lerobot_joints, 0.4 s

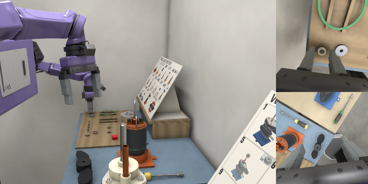R joints 123 46 77 121 -37 -113 -31, 413 -146 335, 13 -11 -98, -63 -77 0, 94. L joints 114 125 49 108 44 90 -26, 253 579 38, 0 0 -100, 17 -99 0, 38. Torso joints 745. Base. Camera 598 -827 535, -3 97 -26, 100 3 0
{"right_j1.pos": 123.2, "right_j2.pos": 45.9, "right_j3.pos": 77.3, "right_j4.pos": 121.4, "right_j5.pos": -36.8, "right_j6.pos": -112.9, "right_j7.pos": -31.1, "right_grip.pos": 100, "left_j1.pos": 114.2, "left_j2.pos": 125.3, "left_j3.pos": 49.1, "left_j4.pos": 107.8, "left_j5.pos": 43.5, "left_j6.pos": 89.6, "left_j7.pos": -26.5, "left_grip.pos": 40, "t1.pos": 745.2, "forward.pos": 0.0, "left.pos": 0.0, "turn_left.pos": 0.0}

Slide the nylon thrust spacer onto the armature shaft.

{"right_j1.pos": 123.2, "right_j2.pos": 45.9, "right_j3.pos": 77.3, "right_j4.pos": 121.4, "right_j5.pos": -36.8, "right_j6.pos": -112.9, "right_j7.pos": -31.1, "right_grip.pos": 100, "left_j1.pos": 115.1, "left_j2.pos": 125.3, "left_j3.pos": 47.1, "left_j4.pos": 107.0, "left_j5.pos": 43.4, "left_j6.pos": 88.1, "left_j7.pos": -25.5, "left_grip.pos": 32, "t1.pos": 745.2, "forward.pos": 0.0, "left.pos": 0.0, "turn_left.pos": 0.0}
